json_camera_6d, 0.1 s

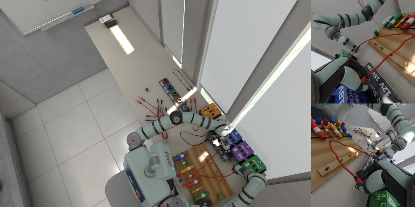R 519 443 1307, 7 43 90, -51 -76 40, 9, tips 13 28 104, 17 50 105, 2 50 105. L 462 307 1378, 8 42 90, -48 -78 41, 21, tips 13 -23 104, 18 -56 105, 3 -55 105. Base. Camera 1509, -8 -42 -90
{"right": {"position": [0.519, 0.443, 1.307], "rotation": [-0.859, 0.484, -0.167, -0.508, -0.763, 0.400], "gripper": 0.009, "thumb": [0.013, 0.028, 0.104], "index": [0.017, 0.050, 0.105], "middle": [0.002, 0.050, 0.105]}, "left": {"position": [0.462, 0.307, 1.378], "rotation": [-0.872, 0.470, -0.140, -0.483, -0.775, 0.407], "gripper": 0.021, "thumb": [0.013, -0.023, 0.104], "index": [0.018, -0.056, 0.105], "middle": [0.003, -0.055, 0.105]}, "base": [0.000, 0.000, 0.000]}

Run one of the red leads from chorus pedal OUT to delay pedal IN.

{"right": {"position": [0.523, 0.442, 1.307], "rotation": [-0.855, 0.490, -0.171, -0.515, -0.759, 0.398], "gripper": 0.000, "thumb": [0.014, 0.043, 0.099], "index": [0.017, 0.039, 0.101], "middle": [0.003, 0.047, 0.103]}, "left": {"position": [0.462, 0.307, 1.378], "rotation": [-0.872, 0.470, -0.139, -0.483, -0.775, 0.407], "gripper": 0.020, "thumb": [0.013, -0.023, 0.104], "index": [0.018, -0.056, 0.105], "middle": [0.003, -0.056, 0.105]}, "base": [0.000, 0.000, 0.000]}
